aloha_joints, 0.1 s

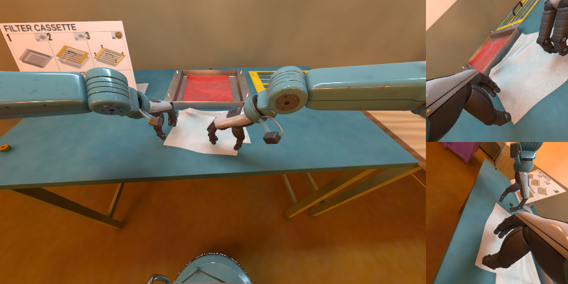R joints 117 37 -104 115 89 -43 12, 479 -38 37, 1 1 -100, 38 92 1, 56, tips 15 11 125, 21 82 126, 4 83 126. L joints 118 48 -106 120 62 -61 65, 540 153 37, 0 0 -100, -96 28 -1, 51, tips 15 -14 125, 21 -80 125, 4 -80 126. Torso joints 191. Base. Head 0 50. Camera 197 0 379, 64 0 -77, 0 -100 0
[2.051, 0.839, -1.846, 2.091, 1.073, -1.068, 1.139, 0.53, 0.015, -0.014, 0.125, 0.021, -0.080, 0.125, 0.004, -0.080, 0.126, 2.034, 0.652, -1.824, 2.010, 1.548, -0.744, 0.214, 0.58, 0.015, 0.011, 0.125, 0.021, 0.082, 0.126, 0.004, 0.083, 0.126, 0.191, 0.000, 0.000, 0.000, 0.000, 0.871]

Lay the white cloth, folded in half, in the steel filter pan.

[2.013, 0.838, -1.856, 2.091, 1.023, -1.052, 1.159, 0.54, 0.015, -0.014, 0.125, 0.021, -0.081, 0.125, 0.004, -0.080, 0.126, 2.002, 0.649, -1.840, 2.010, 1.499, -0.723, 0.231, 0.58, 0.015, 0.011, 0.125, 0.021, 0.082, 0.126, 0.004, 0.083, 0.126, 0.191, 0.000, 0.000, 0.000, -0.002, 0.872]
